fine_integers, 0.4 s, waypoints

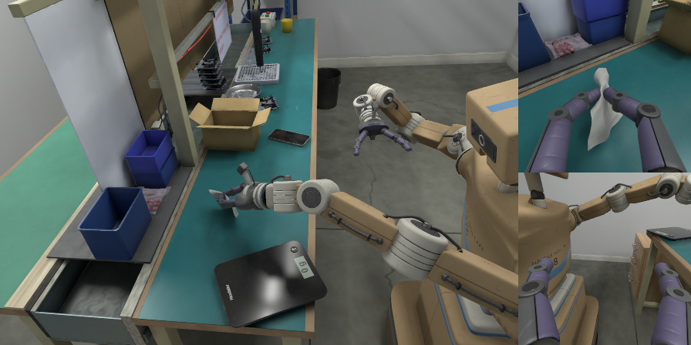R 344 -241 820, -12 99 -7, 99 11 -4, 126, tips 0 -74 146, 0 74 147. L 768 -18 826, 75 -49 -44, -54 -84 2, 0, tips 0 6 147, 0 -10 147. Camera 533 690 1453, 15 -78 -61, -99 -13 -9
34393,-24116,82007,-11896,-12871,-10632,12610,0,-7437,14613,0,7362,14675,76793,-1814,82615,23329,-6646,14458,0,0,597,14670,0,-982,14723

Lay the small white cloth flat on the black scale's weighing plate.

34395,-24087,81992,-11912,-12882,-10631,12610,0,-7436,14613,0,7360,14675,75977,-143,84663,23683,-6415,14346,0,0,-709,14075,0,758,13929
